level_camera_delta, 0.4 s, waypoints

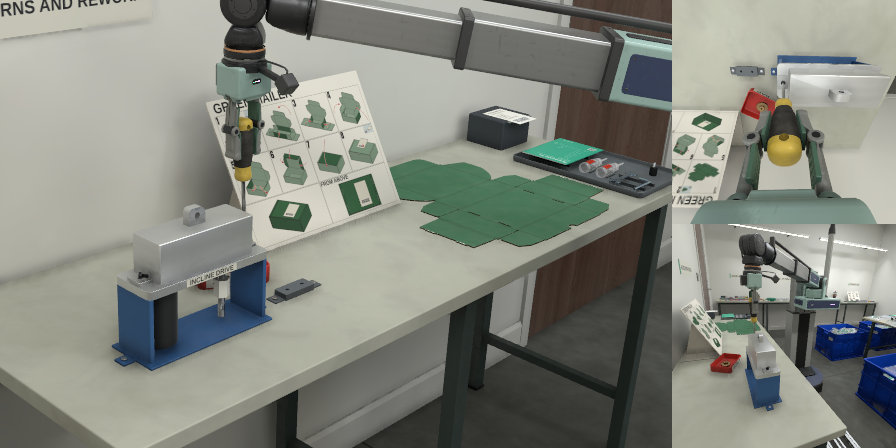R -121 510 1561, 0 100 0, -64 0 -77, 31. Camera 1581, 2 38 93, 100 -5 0

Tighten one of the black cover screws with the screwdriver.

R504503503500629500497
